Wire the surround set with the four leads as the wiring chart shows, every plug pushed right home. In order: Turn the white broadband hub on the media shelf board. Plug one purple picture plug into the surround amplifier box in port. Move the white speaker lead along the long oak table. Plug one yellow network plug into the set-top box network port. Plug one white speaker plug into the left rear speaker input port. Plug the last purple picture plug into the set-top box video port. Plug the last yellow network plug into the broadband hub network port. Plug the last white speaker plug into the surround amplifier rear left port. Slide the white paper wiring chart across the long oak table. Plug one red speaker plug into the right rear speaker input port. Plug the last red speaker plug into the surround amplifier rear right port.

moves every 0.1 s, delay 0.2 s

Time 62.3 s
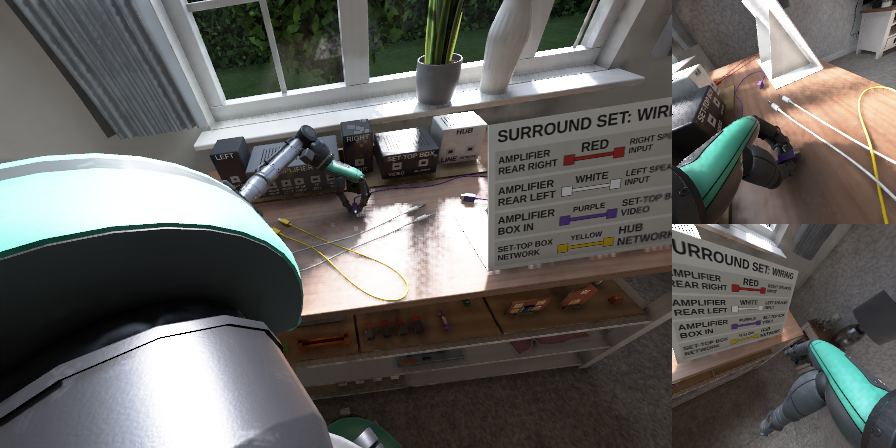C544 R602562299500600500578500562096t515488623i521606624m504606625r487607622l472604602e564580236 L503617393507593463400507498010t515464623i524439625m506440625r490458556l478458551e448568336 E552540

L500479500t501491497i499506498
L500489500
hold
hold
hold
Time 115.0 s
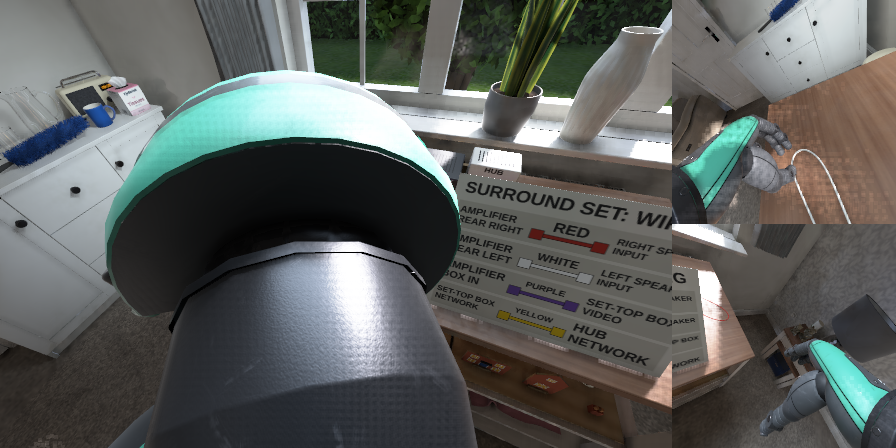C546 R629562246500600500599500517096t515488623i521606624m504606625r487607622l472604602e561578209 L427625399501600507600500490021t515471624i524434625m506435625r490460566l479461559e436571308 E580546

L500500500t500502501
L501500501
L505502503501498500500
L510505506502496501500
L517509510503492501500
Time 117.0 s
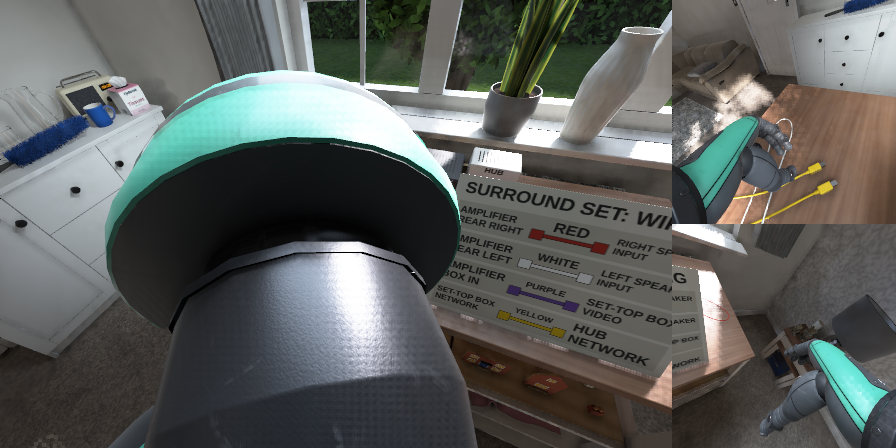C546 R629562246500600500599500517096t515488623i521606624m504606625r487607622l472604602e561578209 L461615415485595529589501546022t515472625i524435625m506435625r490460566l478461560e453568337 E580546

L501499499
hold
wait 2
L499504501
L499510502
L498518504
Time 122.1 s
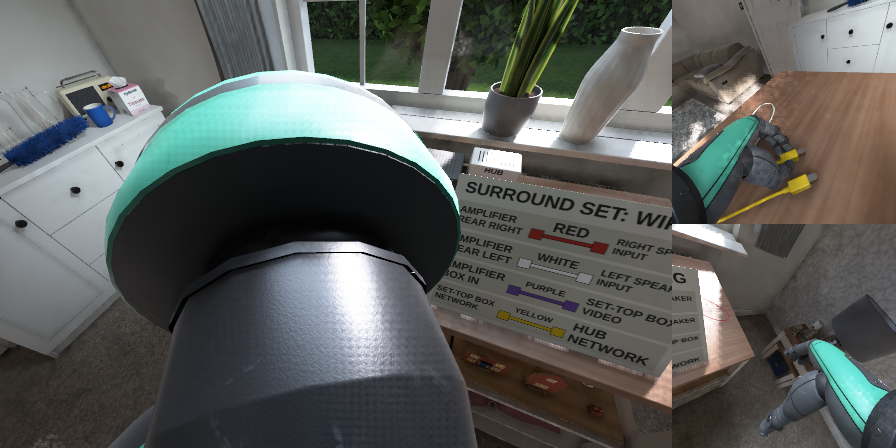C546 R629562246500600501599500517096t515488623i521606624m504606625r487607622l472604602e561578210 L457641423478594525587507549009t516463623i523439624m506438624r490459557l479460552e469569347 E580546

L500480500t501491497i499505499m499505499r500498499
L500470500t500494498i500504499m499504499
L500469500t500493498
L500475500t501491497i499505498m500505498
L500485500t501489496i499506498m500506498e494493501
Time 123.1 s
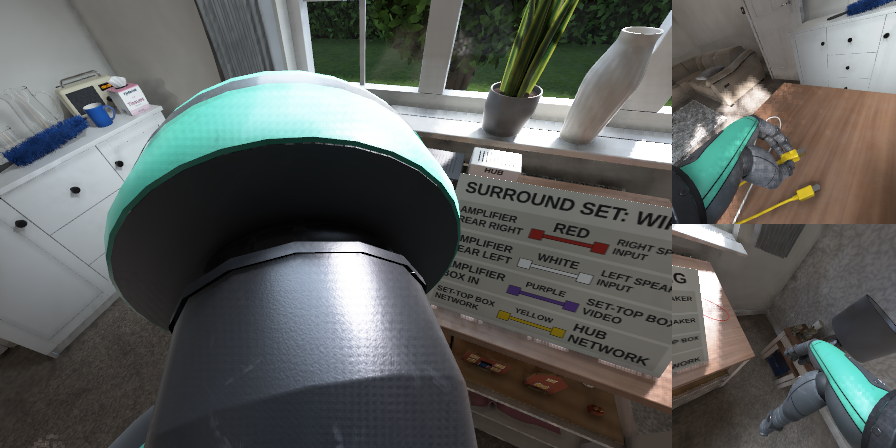C546 R629562246500600500599500517096t515488623i521606624m504606625r487607622l472604602e561578209 L457627423478594525587507548010t516464623i524439625m506439625r490457556l478458550e462564346 E580546

L502499499500501499500
L507497498500502497500
L514494495500503493500
L523491491501505488500
L530489488501506485500
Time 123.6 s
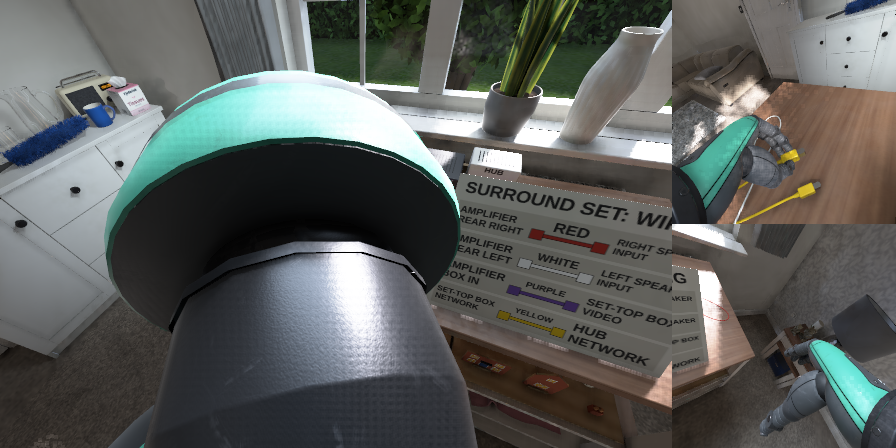C546 R629562246500600500599500517096t515488623i521606624m504606625r487607622l472604602e561578209 L458626423480595525588506547010t516464623i523439625m506439625r490457556l478458550e461564346 E580546

L533488487500507484500t501490497i500506499m500506498
L535488487500508483500t501488496i500507498e490507487
L536490487500508483500t501487495i499507498m500507497e492508488
L536492488501507483500t501486495e496510489
L537496488500507482500
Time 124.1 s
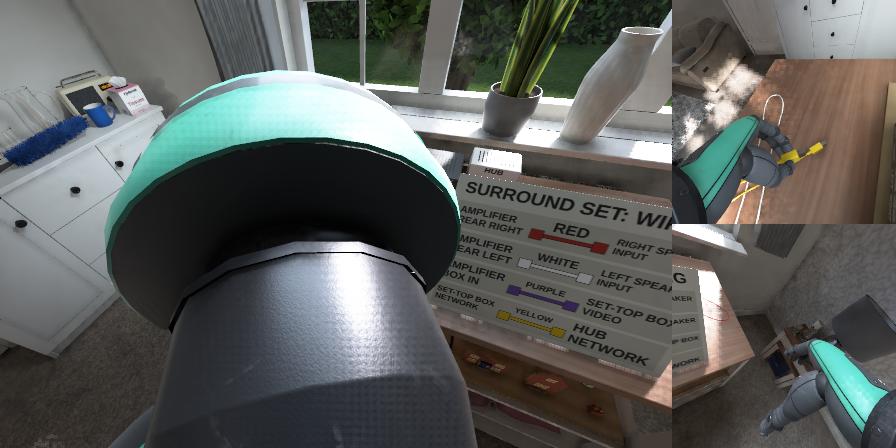C546 R629562246500600500599500517096t515488623i521606624m504606625r487607622l472604602e561578209 L477620416512596527591479535009t516464623i524440625m507439625r490457556l478458550e454569338 E580546

L538499489500508482500m499507497
L538501489500508482500
L538501489501508482500
L539501489501508482500e504513490
L539502489500508483500e505512491
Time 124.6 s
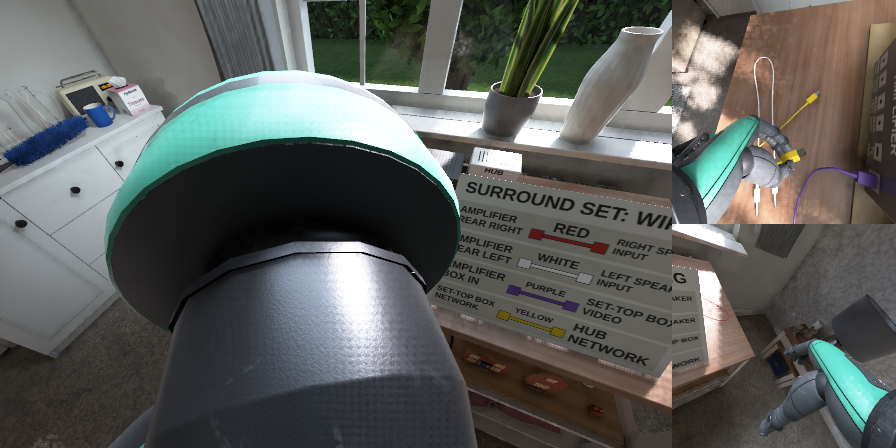C546 R629562246500600500599500517096t515488623i521606624m504606625r487607622l472604602e561578209 L496618411541588524585453524009t516463623i523439625m506439625r490457556l478458550e455575333 E580546

L538502489500508483500e507513491
L538502489501508482500e508514490
L539502489501508482500
L539502489500508483500
L539503490500508483500
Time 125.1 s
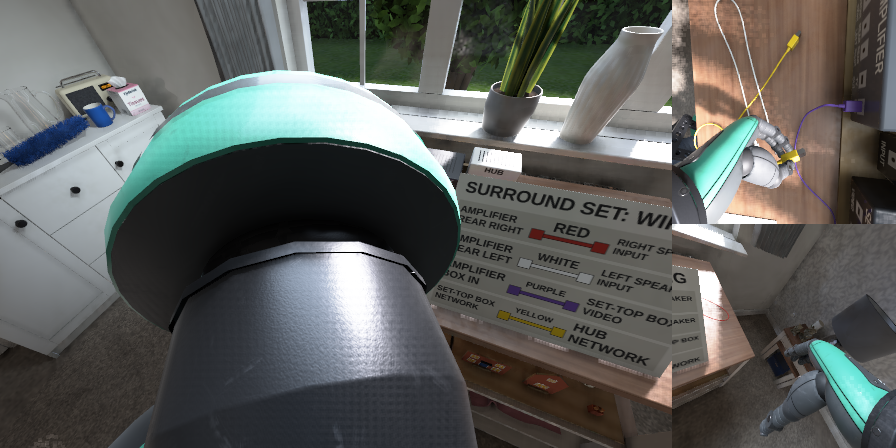C546 R629562246500600500599500517096t515488623i521606624m504606625r487607622l472604602e561578209 L518619405570569517568428512009t516463623i523439625m506439625r490457556l478458550e458582328 E580546

L539505491501508483500
L538508492501508482500
L538511493501508482500
L538515494501508483500
L538515495501507483500
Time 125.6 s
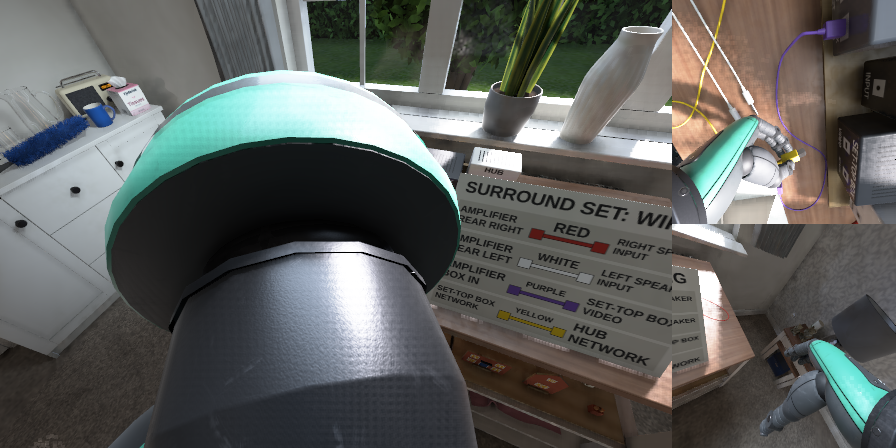C546 R629562246500600500599500517096t515488623i521606624m504606625r487607622l472604602e561578209 L542620399591540505540408502009t516463623i523439625m506439625r490457556l478458550e468591323 E580546

L537516495500507484500
L533514496500506486500
L524510497501505490500
L514507497501503494500
L505503499500501497500t501488496
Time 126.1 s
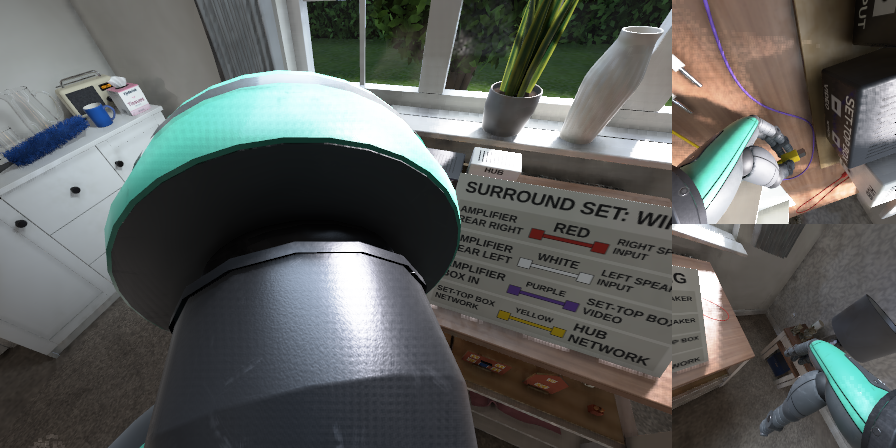C546 R629562246500600500599500517096t515488623i521606624m504606625r487607622l472604602e561578209 L561626396599513492513401498009t516463623i523439625m506439625r490457556l478458550e479595322 E580546

Lt500491498i500505499m500505498
Lt500491497
hold
L500500500t501490497
hold
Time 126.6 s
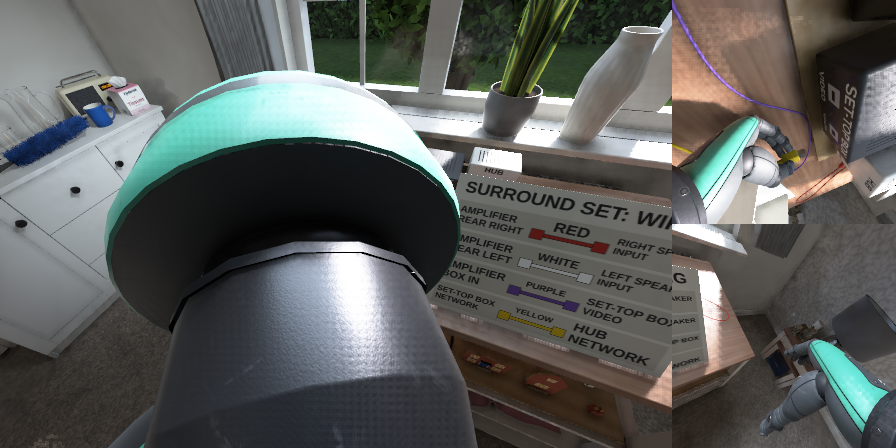C546 R629562246500600500599500517096t515488623i521606624m504606625r487607622l472604602e561578209 L564627395599509491508400498010t516464624i524439625m507439625r490457556l478458550e480595322 E580546

L502500502
L503501505
L507502510499500500500
L510503515499500501500
L512504517499500501500
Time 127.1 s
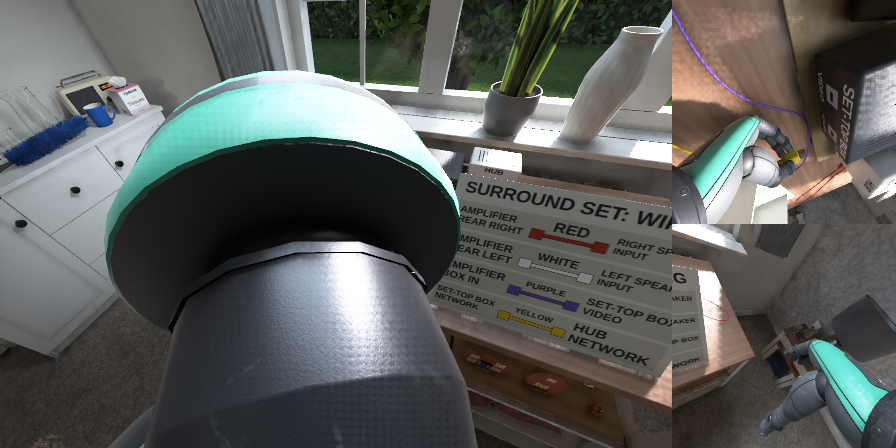C546 R629562246500600501599500517096t515488623i521606624m504606625r487607622l472604602e561578209 L565628397599509491509400498009t516464624i524440625m507439625r490457556l478458550e482594324 E580546

L511505517t501489496i499505498
L509503515t501488496i499506498m499506498
L507502512499500501500t502486495m499507497
L505501508t501487495
L502501504t501491497i499505498m500505498
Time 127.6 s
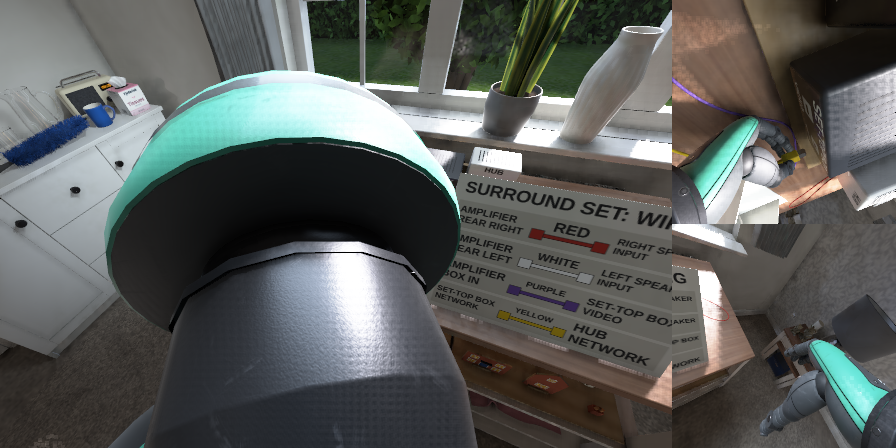C546 R629562246500600500599500517096t515488623i521606624m504606625r487607622l472604602e561578209 L570630404599509490509400499009t516464624i524439625m506439625r490457556l478458550e488591331 E580546

L501500502
hold
hold
hold
L499500501501500500500
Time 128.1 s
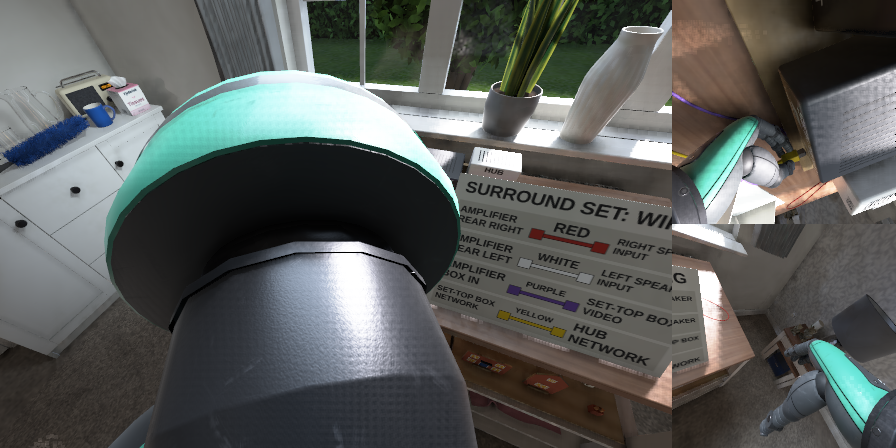C546 R629562246500600500599500517096t515488623i521606624m504606625r487607622l472604602e561578209 L571630407599510490510400500009t516464624i524439625m506439625r490457556l478458550e491589334 E580546

L500501502
L501501504501500499500
L502500506
L502499506
L502498505t502489497
Lt504488496i499505498m500506497
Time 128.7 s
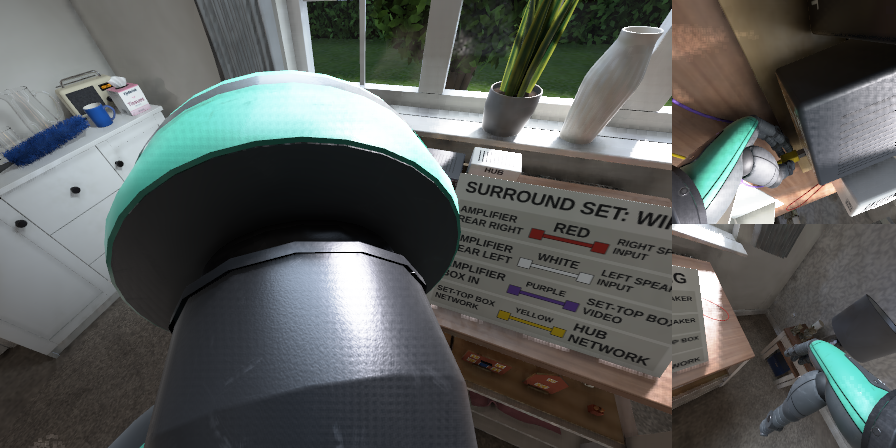C546 R629562246500600501599500517096t515488623i521606624m504606625r487607622l472604602e561578210 L572631409599509490509400499009t514464624i523440625m506439625r490457556l478458550e493588335 E580546

Lt505486495i499506498m500507497
Lt505485495i499507498
Lm499507497
E497500
L502499503 E481500
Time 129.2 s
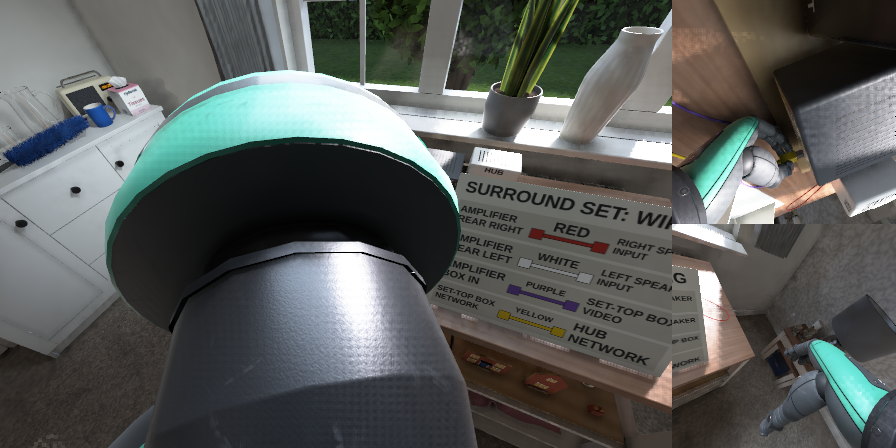C546 R629562246500600501599500517096t515488623i521606624m504606625r487607622l472604602e561578210 L572631409599509490509400499009t514463623i523440625m507439625r490457556l478458550e493588336 E580546

E452500
E421500
E402500
Lt506485495 E403500
E426500
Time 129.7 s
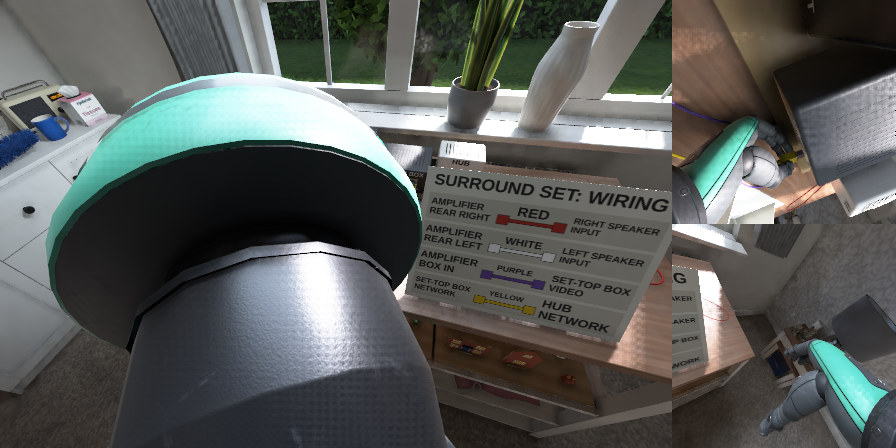C547 R625562266500600501595500532096t515488623i521606624m504606625r487607622l472604602e564578219 L544631418599509505509400500009t514463623i523440625m506439625r490457556l478458550e477588333 E571546

hold
hold
hold
hold
Lt507485495
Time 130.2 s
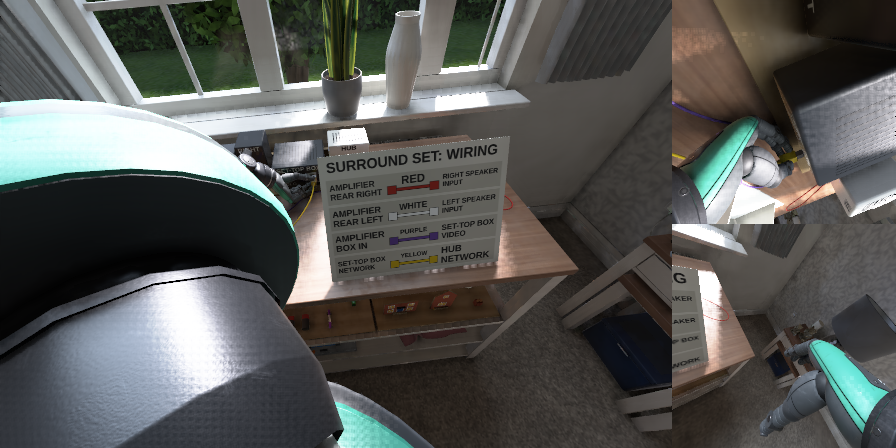C548 R606561307500600501577500564096t515488623i521606624m504606625r487607622l472604602e566578242 L476630420591509541509400504009t514463623i523440625m506439625r490457556l478458550e444587317 E550546

hold
hold
L501499502
L501499500
L499499498500500500500
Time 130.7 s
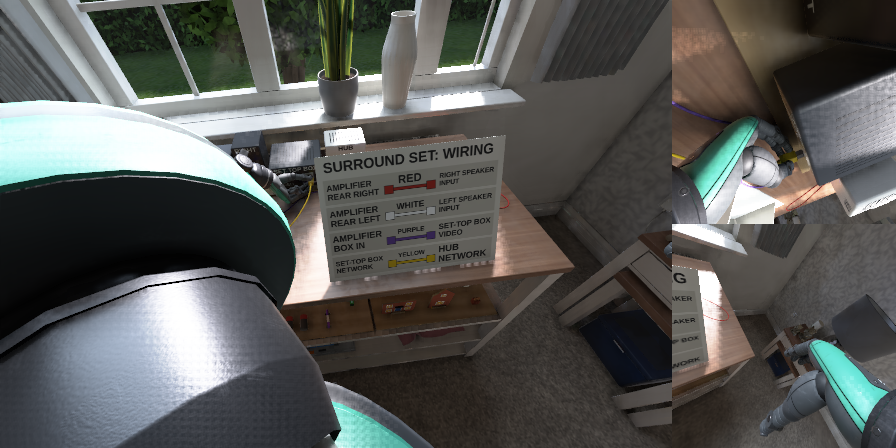C548 R606561308500600501577500564096t515488623i521606624m504606625r487607622l472604602e566578242 L475630420591509541509400503009t515464623i523440625m506439624r490457556l478458550e444587317 E550546

L498499497
L497498497
L496497498t503490497i499506498m500504499
hold
L499499500i499507498
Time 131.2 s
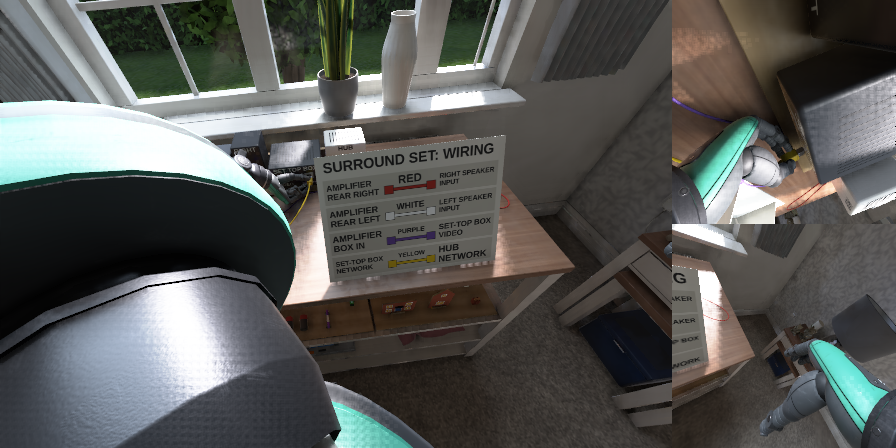C548 R606562308500600501577500564096t515488623i521606624m504606625r487607622l472604602e566577242 L474630419591509541509400504009t518463624i523438625m506440624r490457556l478458550e443588315 E550546

hold
hold
L500499501502504500500
L499499501503507500500
L498499503503507500500
L498500505502505500500t501490496
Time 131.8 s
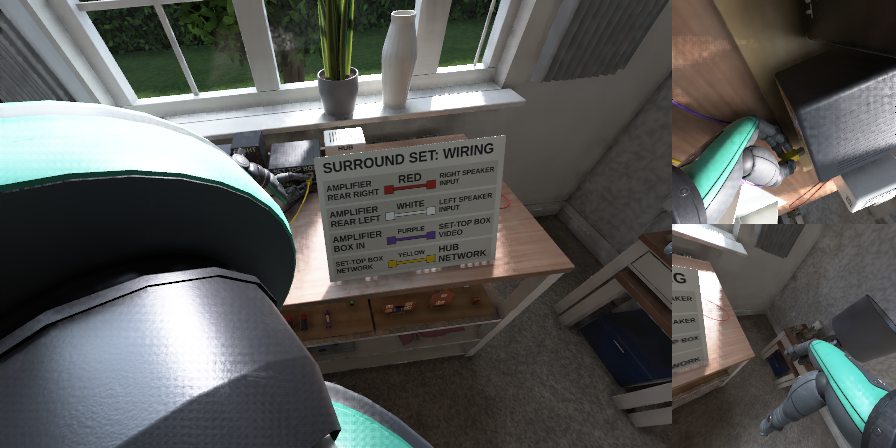C548 R606562308500600501577500564096t515488623i521606624m504606625r487607622l472604602e566577242 L473629419593508536509400501009t518464624i523438625m506440625r490457556l478458550e442587317 E550546

L499500505501503500500
L500499505
Li499506498
Lt502488496i499507498
Lt502487496m500505498
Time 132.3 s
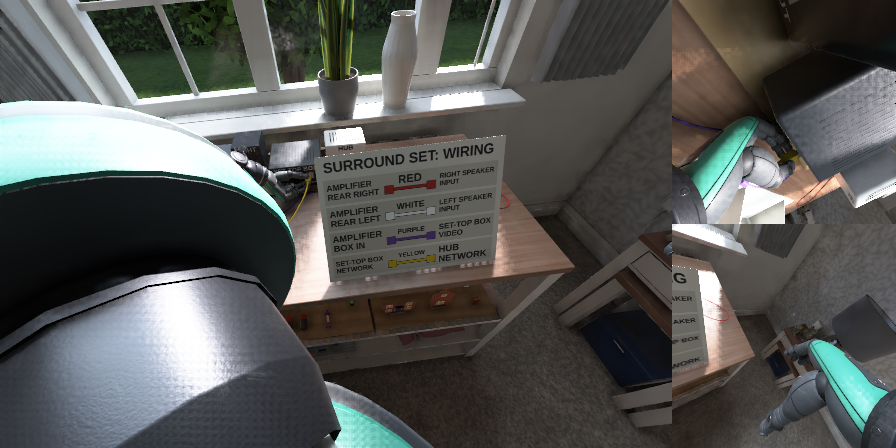C548 R606562308500600501577500564096t515488623i521606624m504606625r487607622l472604602e566578242 L473629421595507532508400498009t516464623i523439625m506440625r490457556l478458550e443583321 E550546

Lt503485495i499508497m500506497
Lt503482493i499511496m499508496l500500501
L500499502t505470485i498517493m499514493r500500501
L500499503t505465481i497519492m499516491
L500499504i497520492m499517491
L500499505r500500499
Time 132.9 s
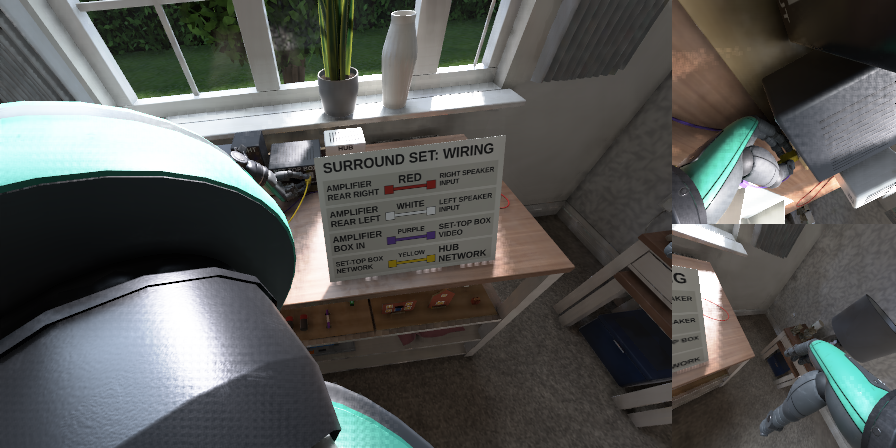C548 R606562308500600501577500564096t515488623i521606624m504606625r487607622l472604602e566578242 L473629421595508532508400499008t516463623i523439625m506440624r490457556l478458551e443583322 E550546

L500499505
L500498506
L501497507
L500497507
L499497508
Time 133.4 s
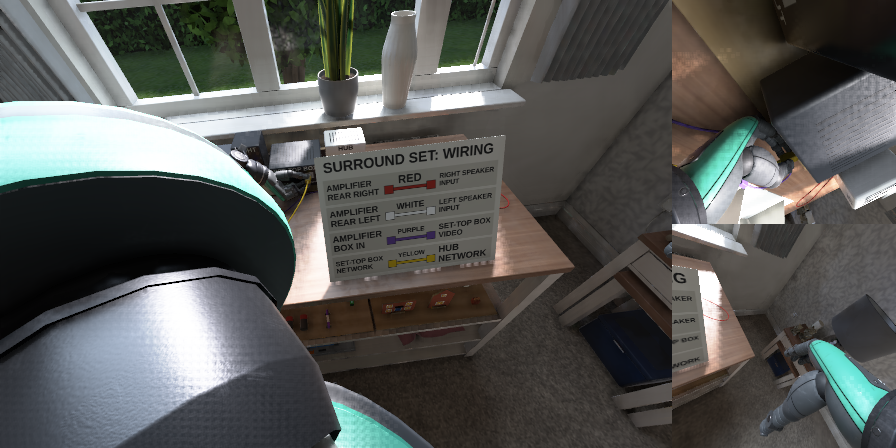C548 R606561308500600501577500564096t515488623i521606624m504606625r487607622l472604602e566578242 L473629422595508531509400499007t515462623i524439625m506440624r490457556l478458551e444582324 E550546

L499497509
hold
L499496509t506466482i497519492m499518491
L500496509
hold
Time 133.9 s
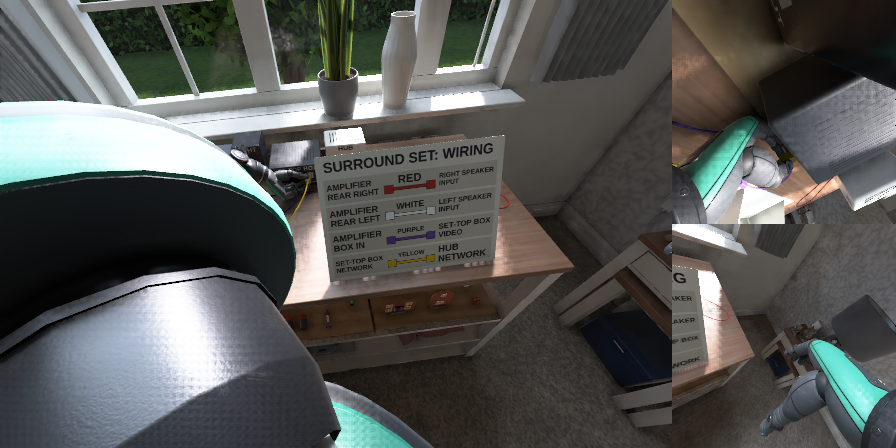C548 R606561308500600501577499564096t515488623i521606624m504606625r487607622l472604602e566578242 L473629423595508531508400499007t514462623i524440625m506440625r490457556l478458551e444581325 E550546

hold
L501497507502497500500
L501497506502496500500
L502497504502495500500
L502498503501494500500
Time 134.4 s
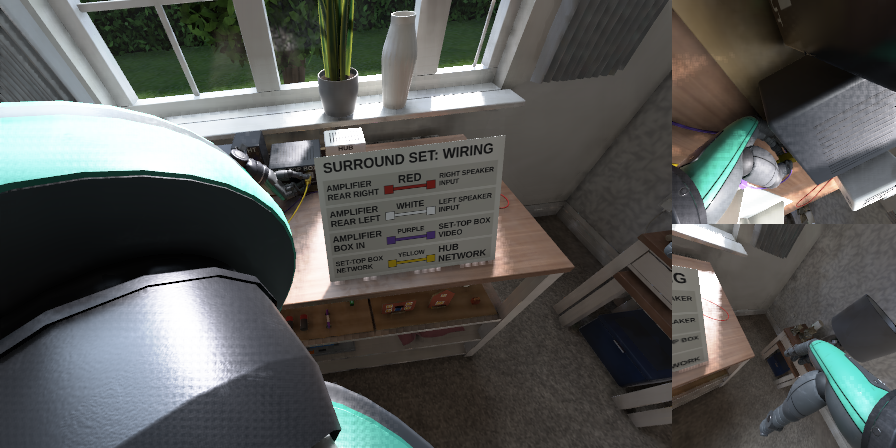C548 R606561308500600501577499564096t515488623i521606624m504606625r487607622l472604602e566578242 L473630423595508532509400499007t513462623i523440625m505440625r490457556l478458551e444581325 E550546

L502499502501494500500
L502499500501495499500
L502499499501495499500
L501499498501496500500
hold
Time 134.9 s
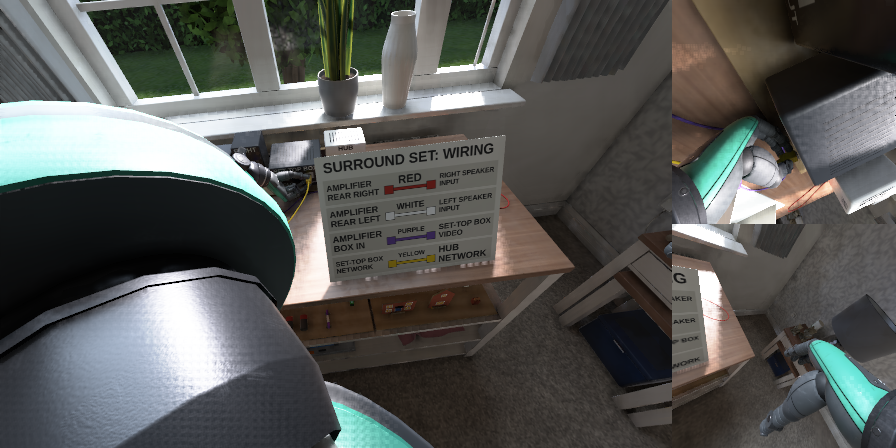C548 R606562308500600501577500564096t515488623i521606624m504606625r487607622l472604602e566577242 L473630422592508539509400499007t514462623i524440625m506440625r490457556l478458551e444586319 E550546

L500500499500499500500t504469484i497517493m499517492l500500499
Lt502476489i497513495m500513494
hold
hold
hold
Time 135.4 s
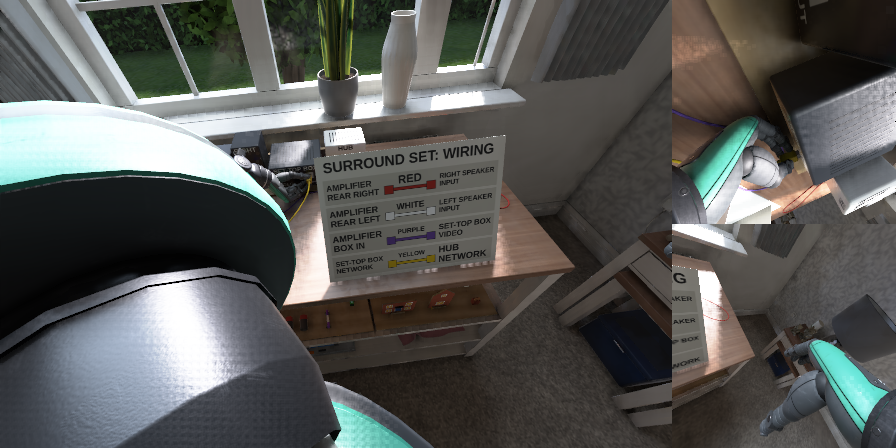C548 R606562308500600501577500564096t515488623i521606624m504606625r487607622l472604602e566577242 L473630421590507543509400499008t515462623i523439625m505440625r490457556l478458551e443588316 E550546

L501500500t501483493i499510496m499509496
Lt500489496i500507498m499506497
Lt499492498i500505499m499505499
L501499499t499495499i500503499m499503499
Lt499496499i500502499m500502499l501500501
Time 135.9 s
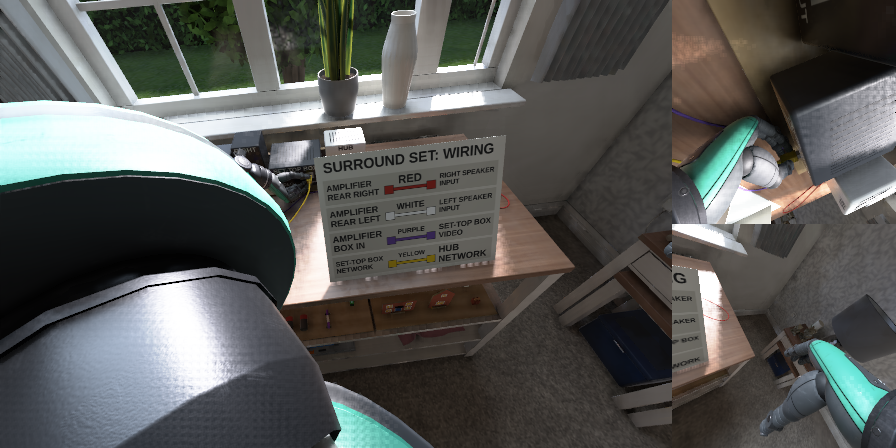C548 R606562308500600501577500564096t515488623i521606624m504606625r487607622l472604602e566577242 L474630421590507543509400499009t515464623i523439625m507440625r490457556l478458550e444588316 E550546

L501499499t499498499i500501499m500502499r500500502l501500502
Lm500502499r500501503l501501503
Li500502500r500501503
Lt499499500i500501500m500502500r500501502l501501502
Lm500501500r500501502
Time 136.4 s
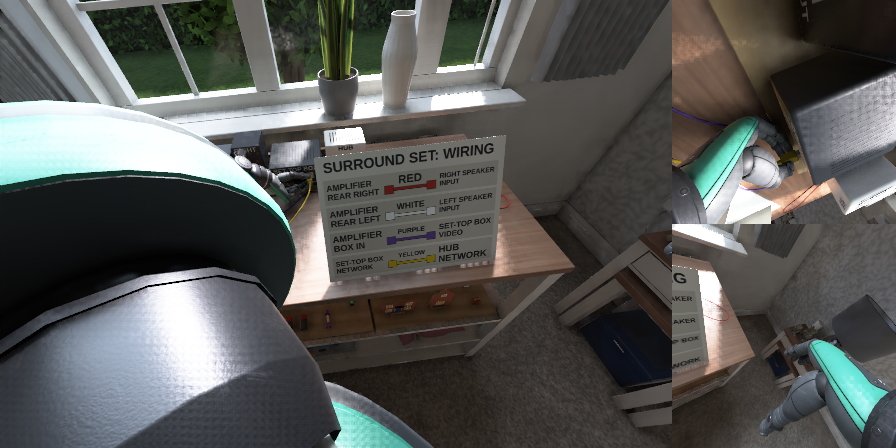C548 R606562308500600501577500564096t515488623i521606624m504606625r487607622l472604602e566577242 L474630421590507543509400499011t514465624i524438625m506439625r490458559l478459553e444588315 E550546

Lt499497499i499502499m500502499r500501502l500501502
Lt500488496i499506498m499506497l500500501
L501500501t502478491i498511496m499511495r500500499
L500500502t503474489i498513496m499513494r500499498l500499498
L500499502r500500497
L500499503r500499497l501499498
L500499505t504472486i498514494m500515493l500499498
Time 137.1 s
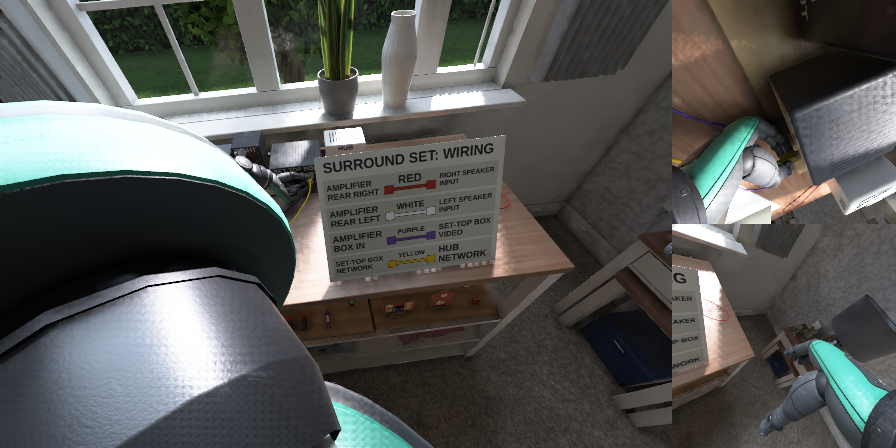C548 R606562308500600501577500564096t515488623i521606624m504606625r487607622l472604602e566578242 L474630422590507543509400499008t514463623i523440625m506440625r490458559l478460554e444588316 E550546

L500499505t505468484i498516494m500516492
L500498506t506465482i497518493m499518491r499499498l500499499
L500497507
L500497508t507466481l500500499
L500497508
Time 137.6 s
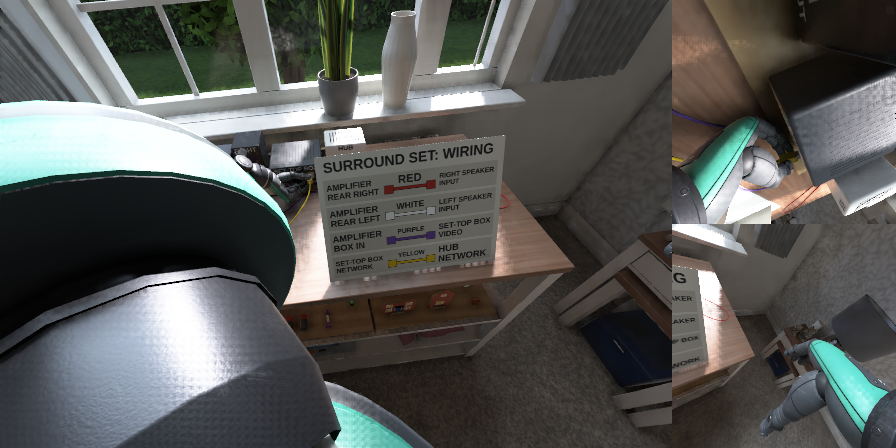C548 R606561308500600501577500564096t515488623i521606624m504606625r487607622l472604602e566578242 L474630422590508542509400500007t513462623i524440625m507440625r490458557l478458552e444587318 E550546

L500496508
L499497509
hold
L500497509
hold
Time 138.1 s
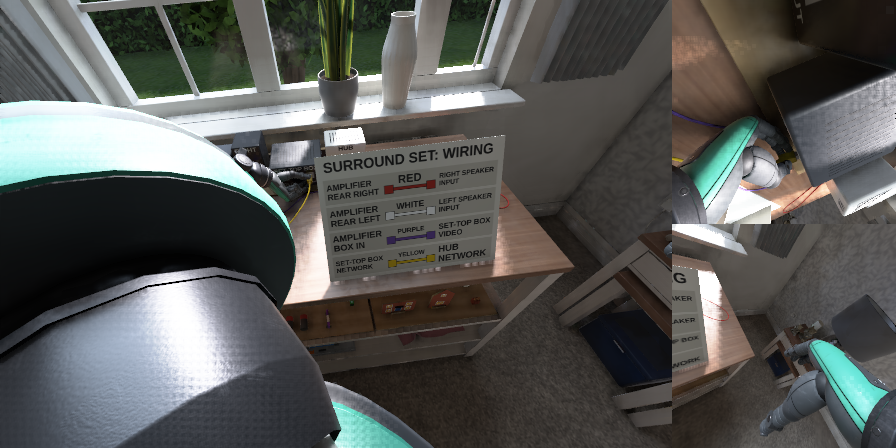C548 R606561308500600501577499564096t515488623i521606624m504606625r487607622l472604602e566578242 L474630423590508542509400500007t512462623i523440625m506439625r490457556l478458551e444586319 E550546

hold
L501497508501499500500
L501496507499499500500
L501496507498499499500
L501496507498499499500
hold
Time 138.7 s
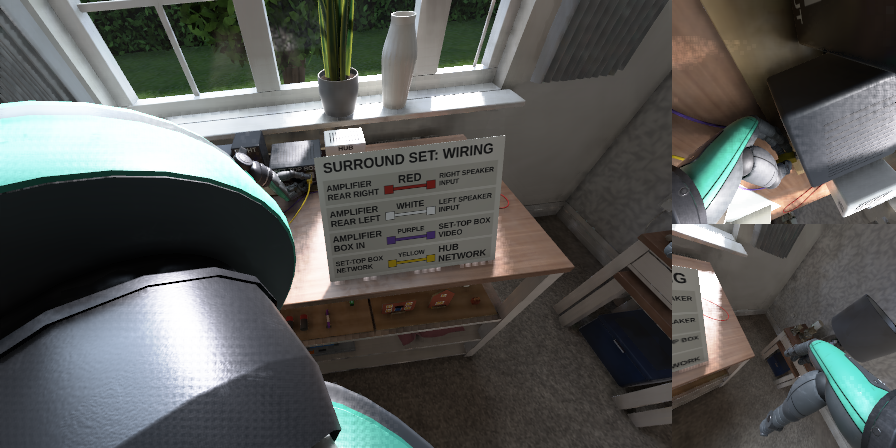C548 R606561308500600501577499564096t515488623i521606624m504606625r487607622l472604602e566578242 L474630423590509542509400503007t511462622i523440625m507439625r490457556l478458551e444585320 E550546

L501496507500499500500
L501497507t508467482i498519491
L501497506
L501496506
L500495507
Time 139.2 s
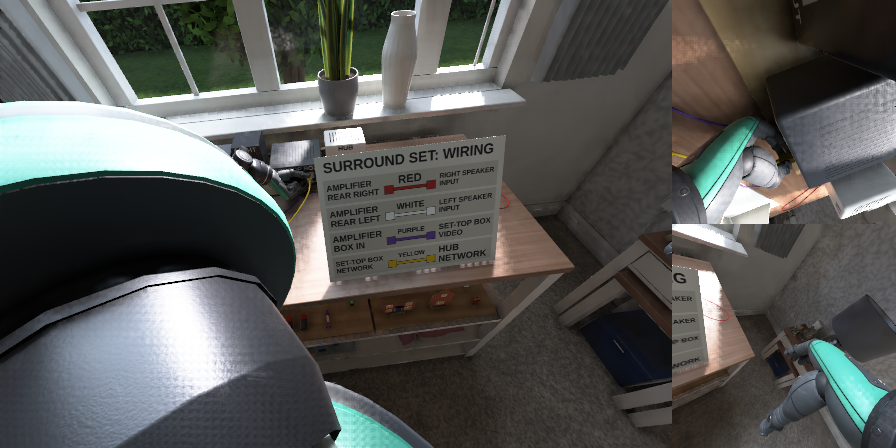C548 R606561308500600501577500564096t515488623i521606624m504606625r487607622l472604602e566578242 L474630424590510542508400505007t512462623i524440625m507439625r490457556l478458551e444585321 E550546

L500495508
L499495508
hold
L499495508
hold
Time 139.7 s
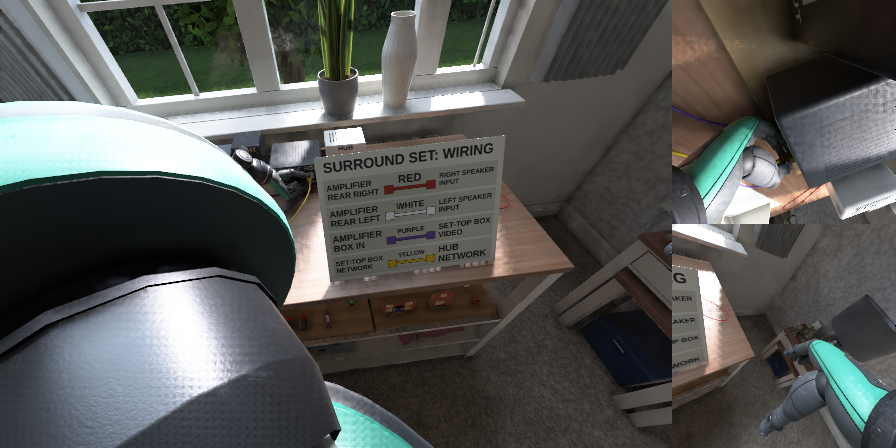C548 R606561308500600501577500564096t515488623i521606624m504606625r487607622l472604602e566578242 L474630424590510542508401506007t512462623i524440625m507439625r490457556l478458551e444584322 E550546

L500495508
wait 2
L500496506
L500497504
L500498501
L500499499
L500500498
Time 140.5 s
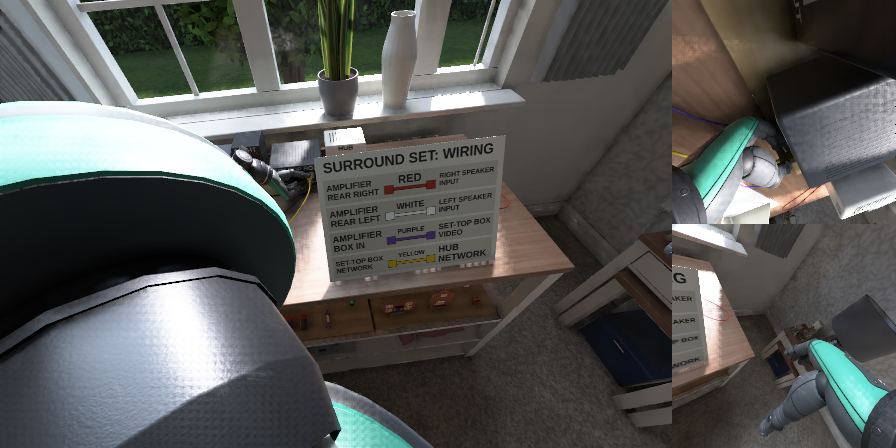C548 R606561308500600501577500564096t515488623i521606624m504606625r487607622l472604602e566578242 L474630423590510542508401505007t513462623i525440625m507439625r490457556l478458551e444585321 E550546

L500500497t506469484i496516493m498517491
L500500497500500502500t504475489i496513495m498514493
L500499498500500504500t503483494i497509497m499509496e495500497
L500499498500500505500t501494498i500503499m500503499e494499497
L500499498500500505500t500500499i501500500m501499500
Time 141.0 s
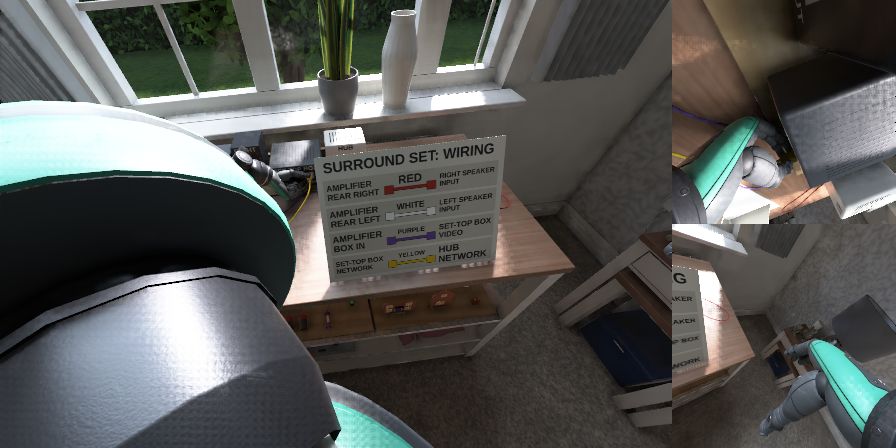C548 R606562308500600500577500564096t515488623i521606624m504606625r487607622l472604602e566577242 L474629423590511543510401504008t514462623i524440625m506439625r490457556l478458551e444586318 E550546

L496499497499500504500t500501500i501499500m501499500
L492498494t500501500i501499500m500498500
L490496487500500501500t500501500i501498500m500498500
L490494480t500503500i500497500m500497500
L492491473t500505500i499499500r500501502l500501501
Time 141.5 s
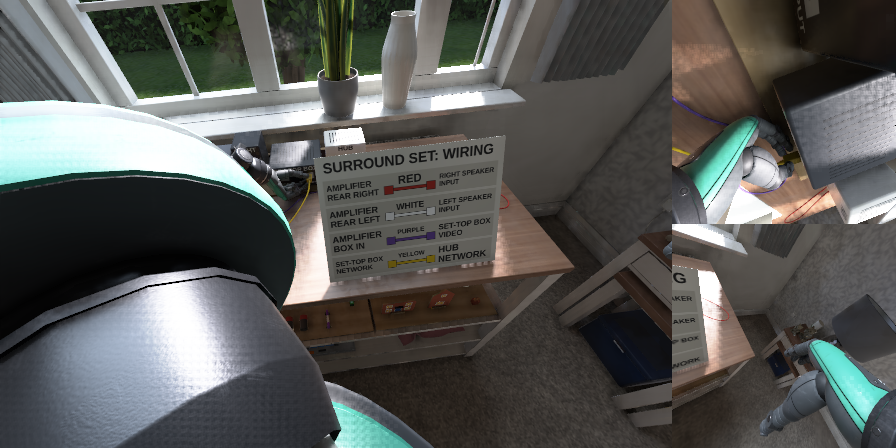C548 R606562308500600501577500564096t515488623i521606624m504606625r487607622l472604602e566578242 L472629421589517543516401505013t514465623i525438625m507436626r490457556l478458551e441586317 E550546

L495490469t501505501i499499500m499499500r500502506l501503503
L497492472r500502506l500501504
L498494479t501502501i499499500r501503504l501501503
L499496489r500500504l500499504
hold
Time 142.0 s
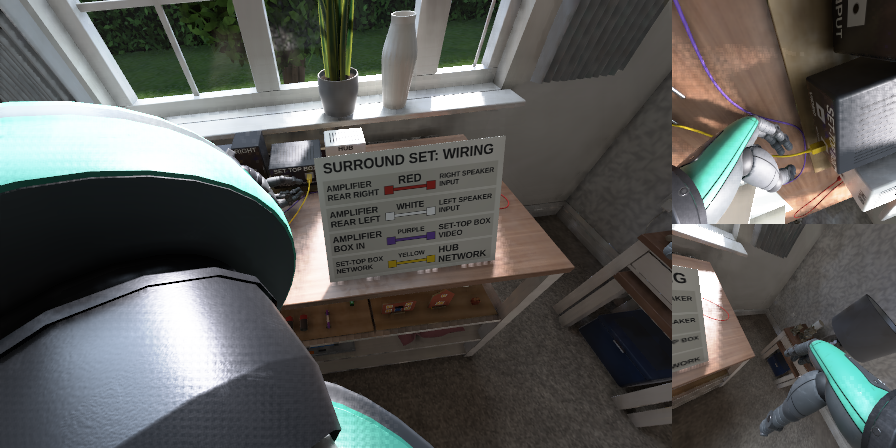C548 R606562308500600501577500564096t515488623i521606624m504606625r487607622l472604602e566578242 L469625406588517543517402505021t515471624i524435625m506434626r490460562l478460555e435592301 E550546

Lr500499503l500500503
hold
E503500
Ll501500501 E519500
E548501
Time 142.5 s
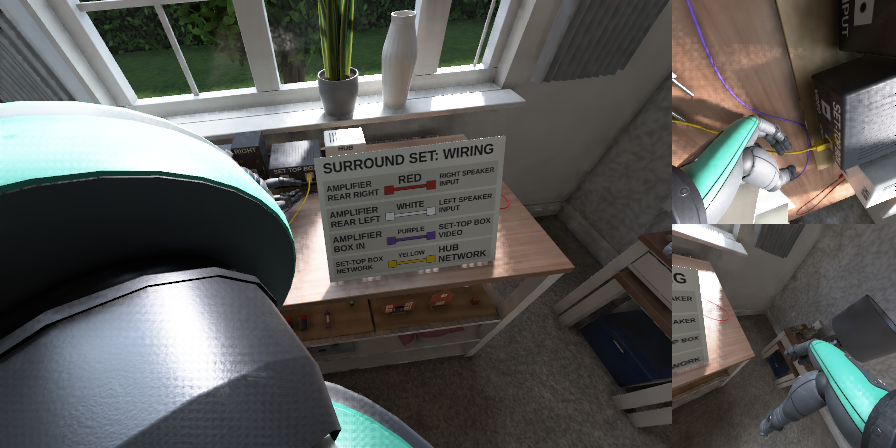C548 R606562308500600501577500564096t515488623i521606624m504606625r487607622l472604602e566578242 L468625405589517543517402505022t515471624i524435625m506434626r490460566l478460559e435592300 E550546

Ll501501501 E579502
E597503
E596503
E573502
hold
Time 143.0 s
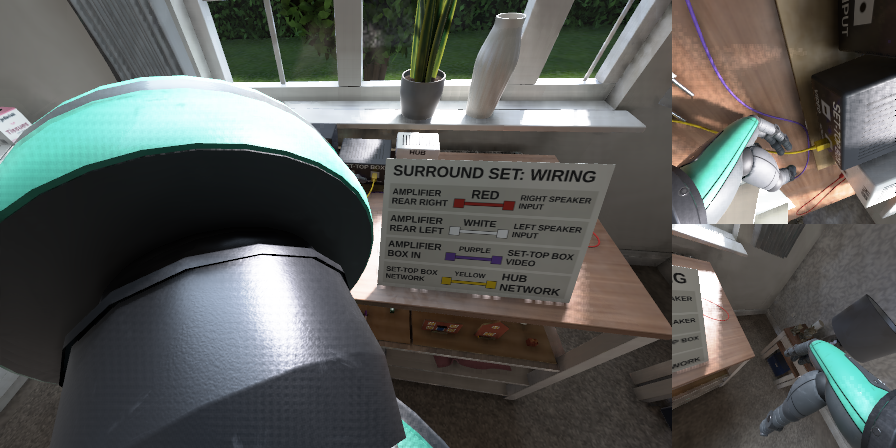C547 R624562271500600501593500537096t515488623i521606624m504606625r487607622l472604602e565578222 L524625408598517513517402499022t515471624i524435625m506434626r490460566l479461560e459592318 E568546

hold
hold
hold
hold
hold
